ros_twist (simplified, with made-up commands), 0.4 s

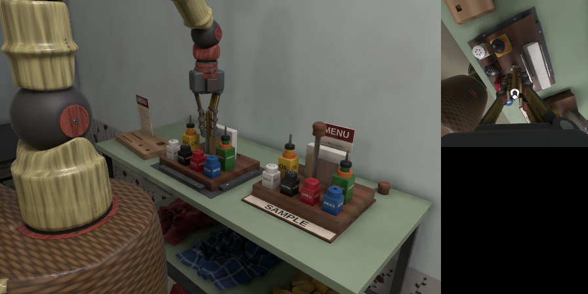R 509 8 129, 0 0 -100, 83 -56 0, 11. Base. Camera -282 -547 460, 78 50 -37, 54 -84 1

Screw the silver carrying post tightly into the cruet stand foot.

twist: {linear: {x: 0.001, y: -0.001, z: 0.000}, angular: {x: 0.00, y: 0.00, z: -1.46}}
gripper: {position: 0.024}
cmd_vel: {linear: {x: 0.000, y: 0.000}, angular: {z: 0.000}}
